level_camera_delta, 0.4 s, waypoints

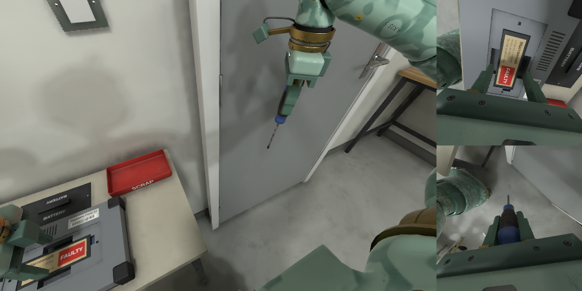R 156 230 344, -1 100 1, 22 0 98, 29. L -363 420 83, 0 100 2, -45 -2 89, 58. Base. Camera 504, 0 73 68, 100 0 0

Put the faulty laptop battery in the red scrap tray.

R500500500500500500471 L501545501499500499500 B500500500
